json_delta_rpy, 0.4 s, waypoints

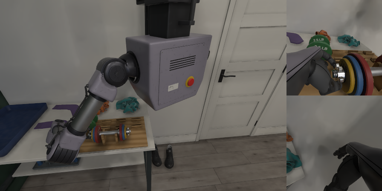R 498 -312 1231, 22 -6 -97, 97 11 21, 96, tips 15 -12 123, 26 105 124, 5 106 125, -16 106 122, -40 102 103. L 350 353 887, -23 -67 -71, -94 34 -1, 20, tips 15 -22 124, 23 -70 125, 5 -44 65, -12 -41 58, -27 -38 53. Base. Camera -424 364 1590, 75 -43 -51, -51 -86 -2

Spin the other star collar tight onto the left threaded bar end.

{"right": {"position": {"x": -0.9, "y": 0.8, "z": 0.1}, "thumb": {"thumb_x": 0.0, "thumb_y": 0.1, "thumb_z": 0.0}, "index": {"index_x": 0.0, "index_y": -0.1, "index_z": 0.0}, "ring": {"ring_x": 0.0, "ring_y": -0.1, "ring_z": 0.0}}, "left": {"rotation": {"roll": -2.1, "pitch": -4.2, "yaw": 0.3}, "grip": 0.06, "thumb": {"thumb_x": 4.4, "thumb_y": -36.8, "thumb_z": -13.3}, "index": {"index_x": -3.0, "index_y": 33.7, "index_z": -14.2}, "middle": {"middle_x": 0.0, "middle_y": -1.0, "middle_z": -2.2}, "ring": {"ring_x": 0.0, "ring_y": -1.3, "ring_z": -1.6}, "little": {"little_x": -0.1, "little_y": -1.3, "little_z": -1.9}}, "base": {"forward": -0.1, "left": 0.0, "turn_left": 0.0}}
